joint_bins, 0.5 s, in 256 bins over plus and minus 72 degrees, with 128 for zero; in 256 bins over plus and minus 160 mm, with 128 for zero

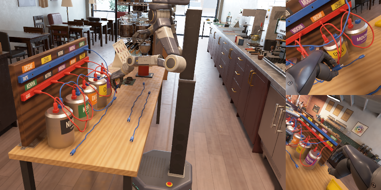R joints 2 -17 62 128 84 -100 -57, 294 -270 395, 37 31 -88, 78 41 47, 26, tips 15 26 124, 21 67 125, 4 67 125, -13 68 121, -27 70 109. L joints -54 -36 26 111 2 -38 39, 338 148 176, 4 -22 -98, -100 2 -4, 11, tips 16 -33 125, 24 -59 126, 4 -58 127, -13 -53 123, -27 -51 109. Torso joints 824. Base. Camera -80 1625 734, 15 -92 -37, -98 -18 4

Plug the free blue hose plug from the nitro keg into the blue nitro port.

128 128 128 128 128 128 128 69 128 128 128 128 128 128 128 128 128 128 128 128 128 128 128 143 134 129 153 119 92 149 0 128 128 128 128 128 128 128 128 128 128 128 128 128 128 128 129 128 128 128
